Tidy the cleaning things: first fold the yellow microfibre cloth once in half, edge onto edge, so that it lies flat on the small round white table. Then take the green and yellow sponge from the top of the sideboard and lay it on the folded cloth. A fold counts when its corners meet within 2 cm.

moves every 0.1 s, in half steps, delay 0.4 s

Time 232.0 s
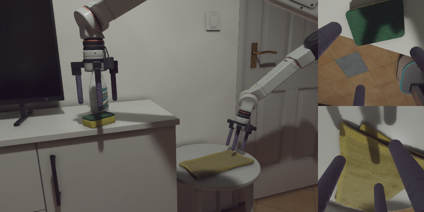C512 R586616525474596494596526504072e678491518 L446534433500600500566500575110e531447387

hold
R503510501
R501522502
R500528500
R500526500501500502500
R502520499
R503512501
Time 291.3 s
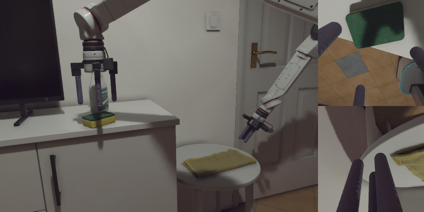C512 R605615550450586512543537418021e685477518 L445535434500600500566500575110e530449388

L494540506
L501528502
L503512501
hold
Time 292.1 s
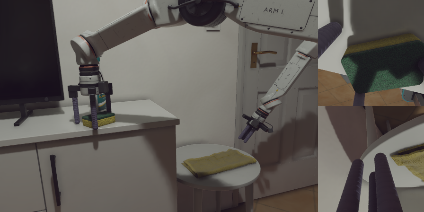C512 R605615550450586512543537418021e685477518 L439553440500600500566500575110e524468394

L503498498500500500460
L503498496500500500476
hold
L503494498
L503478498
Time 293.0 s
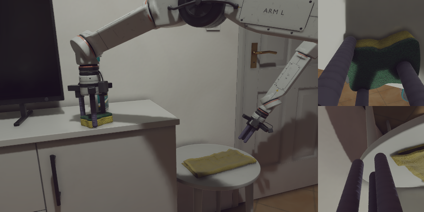C512 R605615550450586512543537418021e685477518 L439553440500600500566500575061e524469395

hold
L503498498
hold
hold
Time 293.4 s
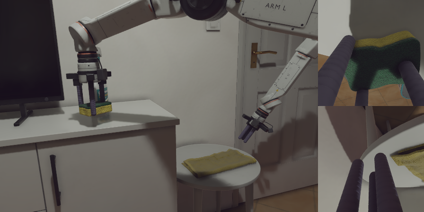C512 R605615550450586512543537418021e685477518 L439542440500600500566500575066e525465394

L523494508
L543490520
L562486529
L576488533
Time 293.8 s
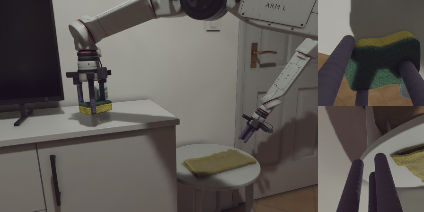C512 R605615550450586512543537418021e685477518 L439542440500600500566500575066e525465394

L586488539
L592490545
L595492548
L595492548
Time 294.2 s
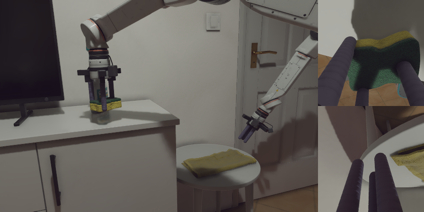C512 R605615550450586512543537418021e685477518 L448541445500600500566500575061e530455394

L594494546
R502498499500502500500 L594496546
L594498546
L594498546
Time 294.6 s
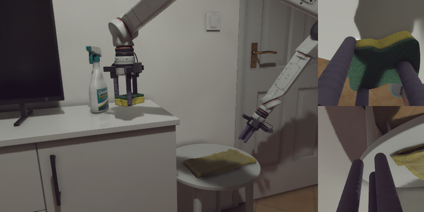C512 R605615550450586512543537418021e685477518 L468539456499600500566500575061e541442398

L594500546
L594502546
L594506546
L592506545
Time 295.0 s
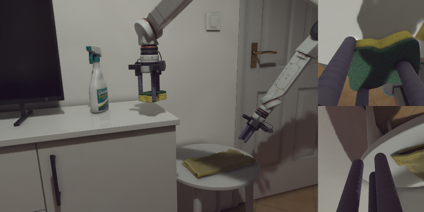C512 R605615550450586512543536417021e685477518 L489539466499600500566501575061e552434403

L592508547
L592512547
L591516543
L591522543
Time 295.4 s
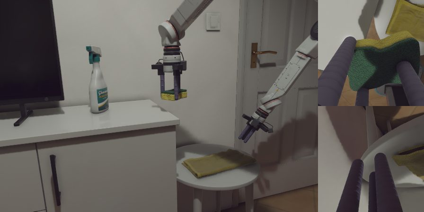C512 R605615550450586512543536417021e685477518 L507540476499600500566501575061e564430408

L589528544
L585538542
L579548539e502530529
L572560535e483538528
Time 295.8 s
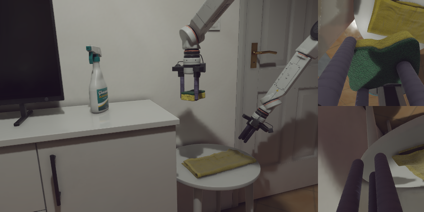C512 R605615550450586512543536417021e685477518 L530543488499600500566501575061e575429415

L559572531e479546532
L548584524e485554538
L535592517e479562537
L525598511e479568537
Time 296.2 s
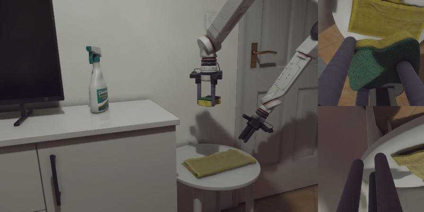C512 R605615550450586512543536417021e685477518 L549553498500600499566501575061e581433421

L513600507e484570537
L508600502e476574531
L502602499e474578528
L499602498e484582529
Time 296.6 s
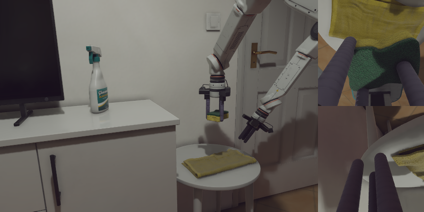C512 R605615550450586512543536417021e685477518 L558573503500600499566501575061e578444429

L499596498e491580525
L498590497
L496578497
L497562499
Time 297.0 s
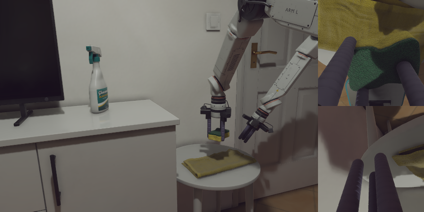C512 R605615550450586512543537417021e685477518 L560596504500600499566500575061e574459436

L499544498
L501530497
R501498497 L499516498
hold
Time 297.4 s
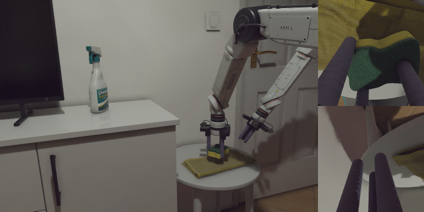C512 R605615550450586512543536417021e685477518 L560615504500600499566500575061e572475440

hold
hold
hold
hold
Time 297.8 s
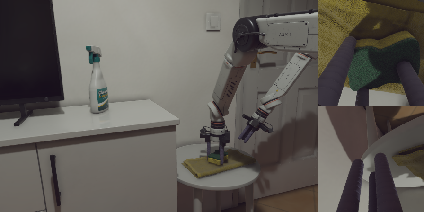C512 R605615550450586512543536417021e685477518 L559622504500600500566500575061e572482441

L498498497
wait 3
R502490492 L500496496500500500520
R506482485 L500492496
R511472475 L503476496
R515466464 L504456495
